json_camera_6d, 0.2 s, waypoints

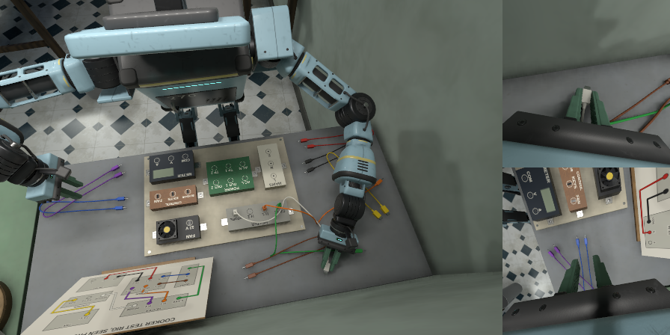R -487 63 744, 17 38 91, 16 90 -40, 25. L 244 312 853, -24 94 25, -95 -28 13, 16. Base. Camera 932, 0 -40 -91
{"right": {"position": [-0.487, 0.063, 0.744], "rotation": [0.972, -0.217, -0.092, 0.163, 0.900, -0.404], "gripper": 0.025}, "left": {"position": [0.244, 0.312, 0.853], "rotation": [-0.193, 0.211, -0.958, -0.952, -0.276, 0.131], "gripper": 0.016}, "base": [0.000, 0.000, 0.000]}

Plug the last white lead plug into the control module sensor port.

{"right": {"position": [-0.488, 0.063, 0.744], "rotation": [0.972, -0.217, -0.092, 0.163, 0.900, -0.404], "gripper": 0.025}, "left": {"position": [0.243, 0.301, 0.828], "rotation": [-0.195, 0.212, -0.958, -0.952, -0.277, 0.132], "gripper": 0.000}, "base": [0.000, 0.000, 0.000]}
